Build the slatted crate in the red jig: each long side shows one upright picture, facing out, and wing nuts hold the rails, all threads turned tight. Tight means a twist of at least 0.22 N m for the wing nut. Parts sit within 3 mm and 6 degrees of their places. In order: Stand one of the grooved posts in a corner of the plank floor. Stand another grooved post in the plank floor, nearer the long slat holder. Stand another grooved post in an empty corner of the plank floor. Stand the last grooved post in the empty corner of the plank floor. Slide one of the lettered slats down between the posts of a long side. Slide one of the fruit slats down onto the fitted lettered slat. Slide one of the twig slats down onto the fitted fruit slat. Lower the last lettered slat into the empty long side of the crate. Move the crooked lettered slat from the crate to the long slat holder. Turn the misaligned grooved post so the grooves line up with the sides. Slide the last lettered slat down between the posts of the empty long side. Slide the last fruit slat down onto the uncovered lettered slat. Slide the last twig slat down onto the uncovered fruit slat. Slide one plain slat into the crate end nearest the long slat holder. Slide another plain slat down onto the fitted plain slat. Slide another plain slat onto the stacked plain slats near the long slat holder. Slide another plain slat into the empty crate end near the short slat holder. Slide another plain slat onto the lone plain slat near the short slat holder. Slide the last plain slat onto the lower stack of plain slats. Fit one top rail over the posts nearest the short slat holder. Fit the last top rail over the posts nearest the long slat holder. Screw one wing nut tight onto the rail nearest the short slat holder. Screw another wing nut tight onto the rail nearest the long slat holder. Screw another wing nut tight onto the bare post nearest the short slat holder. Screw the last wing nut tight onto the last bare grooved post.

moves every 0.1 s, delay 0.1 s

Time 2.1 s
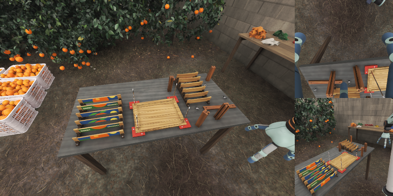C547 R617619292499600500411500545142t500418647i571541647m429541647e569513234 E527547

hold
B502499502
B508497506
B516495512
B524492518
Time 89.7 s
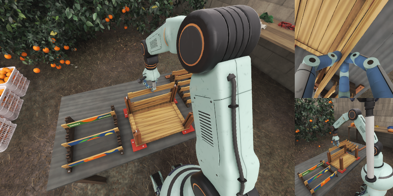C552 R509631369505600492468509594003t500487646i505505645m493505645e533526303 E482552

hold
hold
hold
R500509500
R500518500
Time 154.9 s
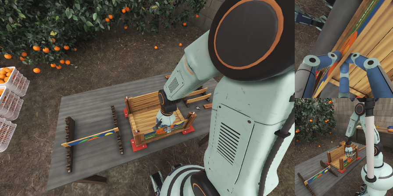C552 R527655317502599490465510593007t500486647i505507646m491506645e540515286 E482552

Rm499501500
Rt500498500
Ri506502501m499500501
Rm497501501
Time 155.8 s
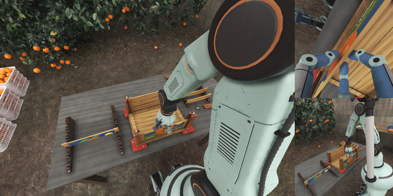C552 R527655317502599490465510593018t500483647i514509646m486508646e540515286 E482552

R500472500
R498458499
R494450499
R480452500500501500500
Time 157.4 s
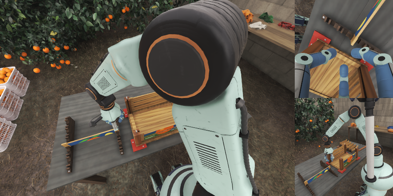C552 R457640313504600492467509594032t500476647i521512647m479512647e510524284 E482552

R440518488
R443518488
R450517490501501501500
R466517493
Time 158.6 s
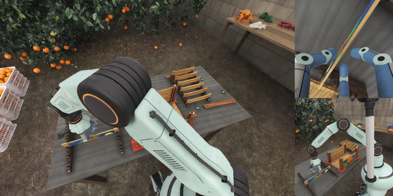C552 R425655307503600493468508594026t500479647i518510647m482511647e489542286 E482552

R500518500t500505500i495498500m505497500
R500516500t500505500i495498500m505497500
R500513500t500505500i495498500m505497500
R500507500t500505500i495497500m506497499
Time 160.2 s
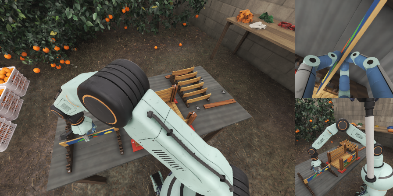C552 R427655307503600493468507594002t500487647i506505646m495505646e489542286 E482552

R551473505
R556476505
R558477505
R558477506
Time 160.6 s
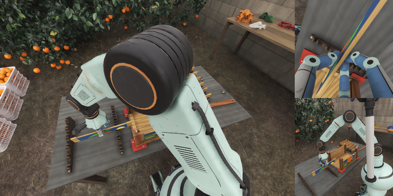C552 R449644309502600493468507595002t500487647i506505646m495505646e505528284 E482552

R559477506
R559477506
R558477506500499499500
R559477506
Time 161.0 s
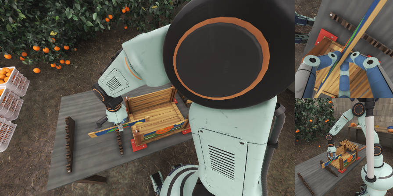C552 R477633312502600493468507594002t500487647i506505646m495505646e529514277 E482552

R559477505
R559477505
R559476506
R559476506
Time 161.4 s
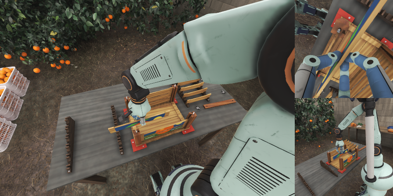C552 R502623315501600493468507594002t500487647i506505646m495505646e545508266 E482552

R558478506
R556482506
R543499504
R528516503
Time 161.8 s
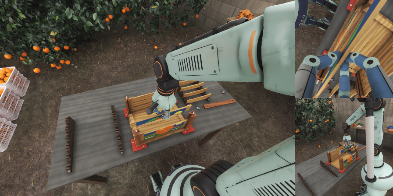C552 R524617317501600493468507594002t500487647i506505646m495505646e551506255 E482552

R513522503
R504520502
R501517500
R500514500
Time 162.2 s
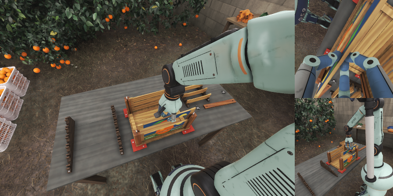C552 R528625317502600493468508594002t500487647i506505646m495505646e550506259 E482552

R500508500
hold
R500500500
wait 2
R500501501498500500500
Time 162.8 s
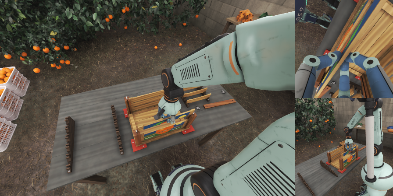C552 R528628317502600493468507594002t500487647i506505646m495505646e549507262 E482552

R500503501497501499500
R500505501
R499506500
R500506500
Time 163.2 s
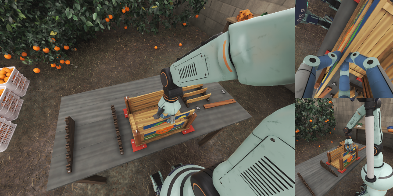C552 R528629317503599490468510594002t500487647i506505646m495505646e548507264 E482552

R500506500
R500504500
hold
hold
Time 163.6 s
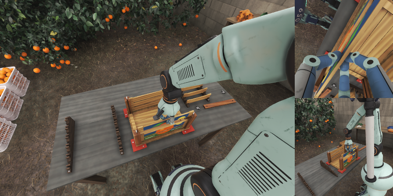C552 R528632317503599490468510594002t500487647i506505646m495505646e547508266 E482552

R500510500
R500519500
R500520500
R500516500
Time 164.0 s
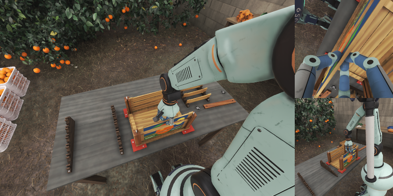C552 R528637317503599490468510594002t500487647i506505646m495505646e545509271 E482552

R500513500
R500510500
R500506500
hold
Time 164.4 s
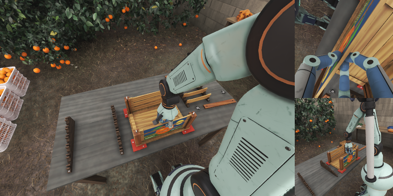C552 R528642317503599490468510594002t500487647i506505646m495505646e544510275 E482552

hold
Rt500511495i489492492m512492492
Rt500504499i496497498m504497498
Rt500499500i501501500m499501500
Rt500497500i503502500m497502500
Rt500496499i504502499m496502499
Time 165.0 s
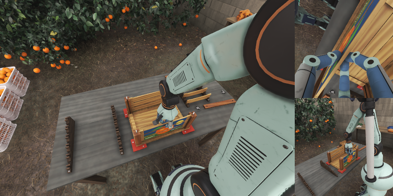C552 R528642317503599490468510594007t500485647i507506647m493506647e544510275 E482552

hold
Ri503501500m497501500
Rt500502500i503501501m496502501
Ri503501501m496501501
hold
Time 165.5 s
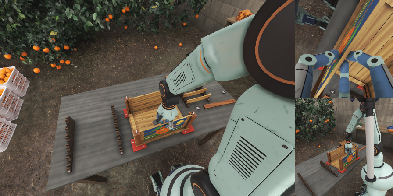C552 R528642317503599490468510594013t500482647i511507646m490507646e544510275 E482552

Rm498500500
Ri501500500
hold
R500498500t500494500i505503500m495503500
R500487500t500492500i508504500m493504500
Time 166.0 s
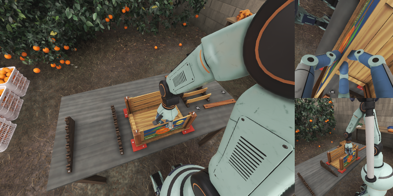C552 R528642317503599490468510594015t500484647i513508647m487508647e544510275 E482552

R501476501500502500500
R510476507501516499500t500496500
R520483516502532498500m498501500
R530495527502541497500
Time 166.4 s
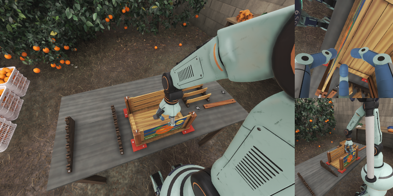C552 R532633321502600491492509599031t500476647i521512647m480512647e547508268 E482552

R538505534503545497500
R542510537503547497500
R543510537503547497500
R543510537504547498500
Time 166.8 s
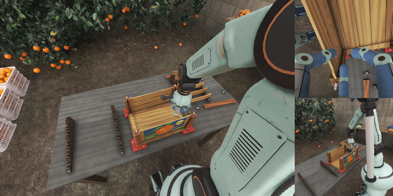C552 R547635334501600493551506586032t500476647i521512647m480512647e548510276 E482552

R542510536504547498500
R543510537503548498500
R543510537503548499500
R543510537503547500500
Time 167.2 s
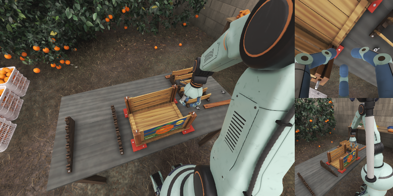C552 R565639350500600497595501532032t500476647i521512647m480512647e553515289 E482552

R543510537503548500500
R542510537503548500500
R542511537503548500500
R541512536502547501500
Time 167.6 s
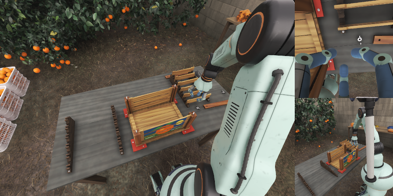C552 R583643366498600501592502462032t500476647i521512647m480512647e561523302 E482552

R538514534502546502500
R528521525502544502500
R517528516502538502500
R508527508502525501500
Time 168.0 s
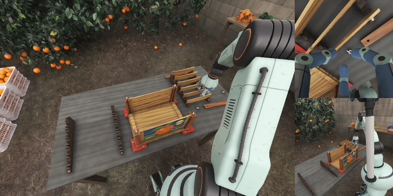C552 R597651379497600504549505413032t500476647i521512647m480512647e571534312 E482552

R502522502501513500500
R500511500501505500500
R500504500
hold
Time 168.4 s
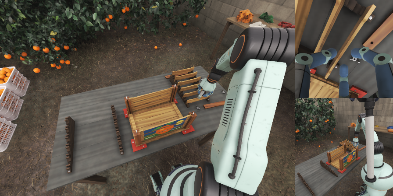C552 R598658380497600506532507405032t500476647i521512647m480512647e573539317 E482552

hold
R499508500t500505500i496498500m504497500
R499515500500500499500
R500518500t500505500i496498500m504497500
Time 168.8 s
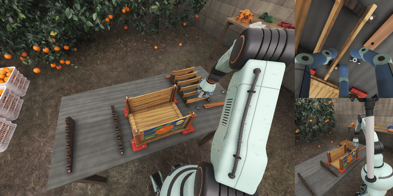C552 R598661380497600506532507405028t500478647i520511647m481511647e573539317 E482552

R500517500t500505500i495498500m505498500
R500515500t500505500i496498500m505498500
R500512500t500505500i496497500m505498500
R500507500t500505500i496497500m505497500
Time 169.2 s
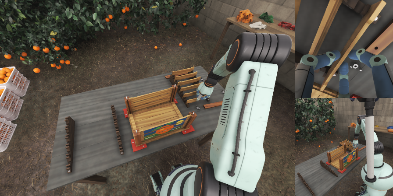C552 R598668380498600506532506405017t500485647i515509647m486508647e574543320 E482552

R500502500t500505500i496497500m504497500
Rt500501500i495497500m505497500
Ri495497499m505496499
Ri494496499m501499499
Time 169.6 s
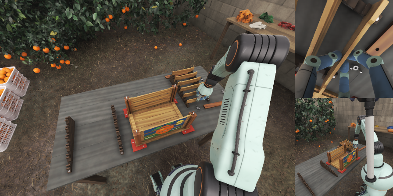C552 R598669380498600506532506405010t500487648i511507648m490507648e575544321 E482552

Ri494496499
Rt500501499
Rt500505498i497497498m504497498
R500498500499499500500t500510496i491494494m510493495
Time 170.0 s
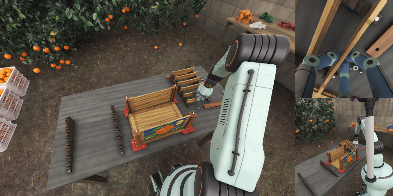C552 R598669380498600506532506405007t500485648i507505648m491506647e574544321 E482552

R500487500t500515493i486490489m516490490
R497474499500497500500t500515492i485490488m516490489
R483465493500491500500t500515492m515490490
R468461488500485500500
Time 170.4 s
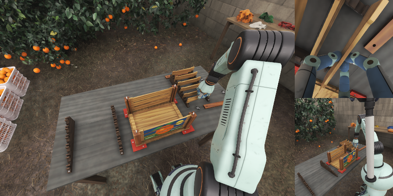C552 R597661379497600505536506407003t500487647i505505646m494505645e573541318 E482552

R458460484499482499500
R454461482499481499500
R452462482499481500500
R451462482499482501500
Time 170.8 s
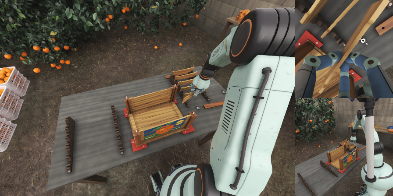C552 R576642371497600504562505422003t500487647i505505646m494505645e560524304 E482552

R452462482499482500500
R452462481499481500500
R450465480499481501500
R448468479499481501500
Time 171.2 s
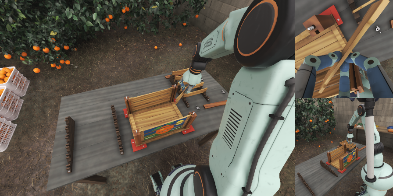C552 R555626363497600503581504442003t500487647i505505646m494505645e551515289 E482552

R446472478499480501500
R445477477499480501500
R444482477499481501500
R443486475499481501500
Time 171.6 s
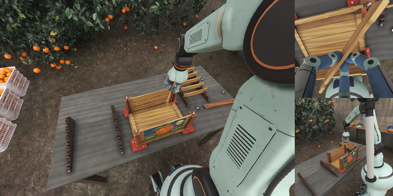C552 R532616353496600501594504467003t500487647i505505646m494505645e546511277 E482552

R441490474499481501500
R441494474499481501500
R441498473499481502500
R442500473499481502500
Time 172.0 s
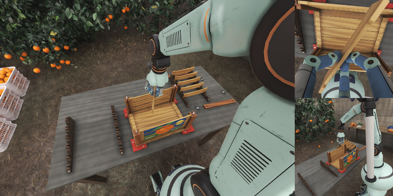C552 R510613343496600500600504492003t500487647i506505646m494505645e544509273 E482552

R442502473499481502500
R444505474499481502500
R458516481500483502500
R474526489500485502500
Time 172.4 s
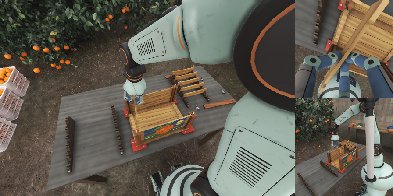C552 R486616331495600498597506523003t500487647i506505646m494505645e538511274 E482552

R488527495500490501500
R496523499
R499518499
R500515500
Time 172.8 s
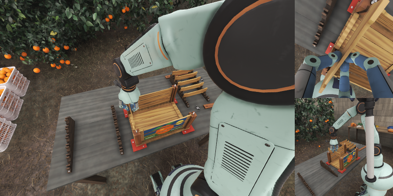C552 R482626329494600497595506531003t500487647i505505646m494505645e534513278 E482552

R500509500
R500503500
hold
hold
R500501500499499501500
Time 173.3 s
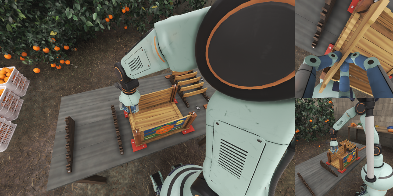C552 R482628329494600497595507531003t500487647i505505646m494505645e533513279 E482552

R501502501498499502500
R501504501
R500505500
R500506500
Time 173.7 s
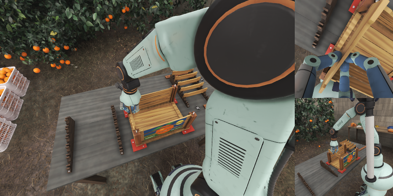C552 R482629329492600496594509532003t500487647i505505646m494505645e533514280 E482552

R500506500
R500504500
R500502500
hold
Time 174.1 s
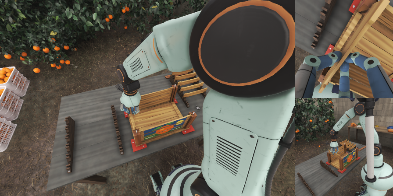C552 R482631329492600496594509532003t500487647i505505646m494505645e532514281 E482552

hold
R500511500
R500522500
R500530500
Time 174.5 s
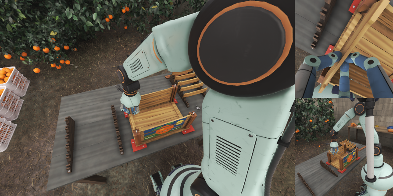C552 R482635329492600496594509532003t500487647i505505646m494505645e530516284 E482552

R500533500
R500535500
R500535500
R500535500500499501500
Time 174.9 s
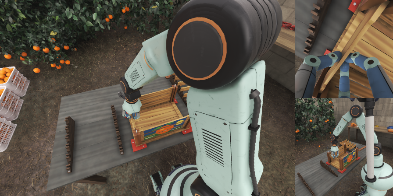C552 R482647329492600495594509532003t500488647i505505646m494505645e526520289 E482552

R500534500
R500528499500500500500
R500522499
R500516500
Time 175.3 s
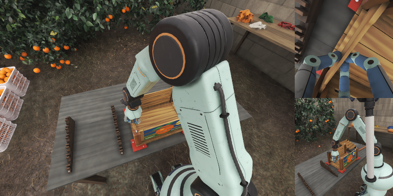C552 R482663329492600495594509532003t500488647i505505646m494505645e519528298 E482552

R500512500
R500507500
hold
hold
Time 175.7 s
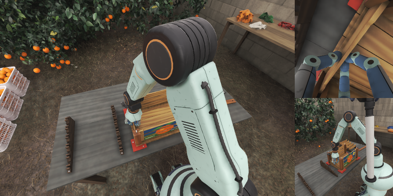C552 R482667329492600495594509532003t500488647i505505646m494505645e517530300 E482552

hold
Rt500507497i492495496m507495496
Rt500499500i499500500m501500500
Rt500498500i502501500m498501500
Rt500496500i503502500m496502500
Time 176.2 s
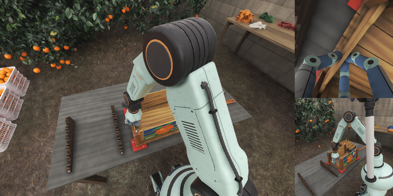C552 R482667329492600495594509532005t500486647i506506647m494506646e517530300 E482552

Rt500497499i504502499
hold
Rt500500499i504501500m497501500
Rt500501500i504501500m497501500
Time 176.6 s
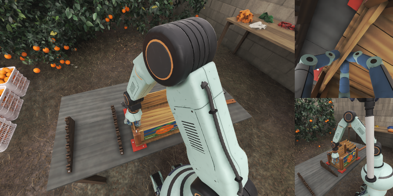C552 R482667329492600495594509532012t500483647i509508646m490507646e517530300 E482552

Rm497501500
Ri502500501m497500501
hold
hold
R500487500t500492500i507504500m493504500
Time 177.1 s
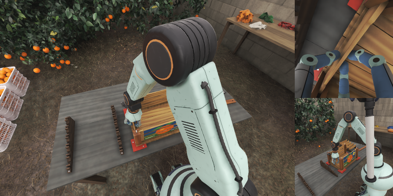C552 R482667329492600495594509532016t500484647i514508647m486508647e517530300 E482552

R501473500500501500500m493504500
R505460502500506500500
R512454507499513499500
R527459515499517498500
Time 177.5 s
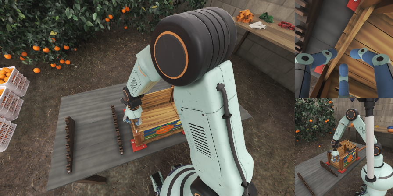C552 R484654330492600496596509526031t500476647i520512647m480511647e525521292 E482552

R541469523500518498500i501500500
R550480528500518499500
R553487530500517499500
R554490531500516498500
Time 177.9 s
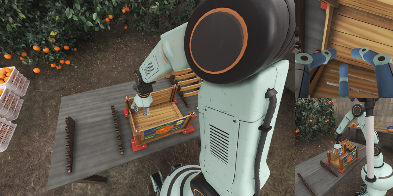C552 R502642340492600497600508500032t500476647i521512647m479512647e536517289 E482552

R554490531500516498500
R554491530500516498500
R554491530500516498500
R554490530500516498500
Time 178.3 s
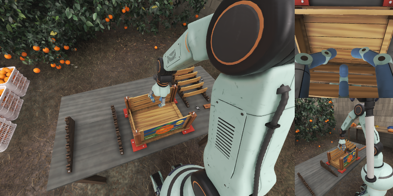C552 R525637353493600499597506476032t500476647i521512647m479512647e544517291 E482552

R554490530500516499500
R554491530501516499500
R554491531501517499500
R554490531501517498500
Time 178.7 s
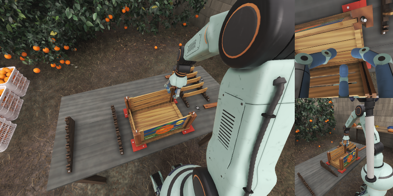C552 R548633367494600500588506453032t500476647i521512647m479512647e551519297 E482552

R553490530500516498500
R554491530500516499500
R553492530501516499500
R553497529501518499500
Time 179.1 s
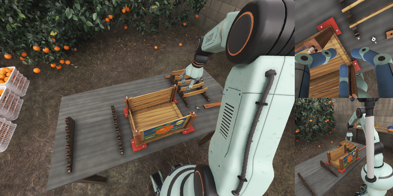C552 R571629380495600502573505432032t500476647i521512647m479512647e560525305 E482552

R551506528501520499500
R541525523501521500500
R530543517501521500500
R516551510501519500500
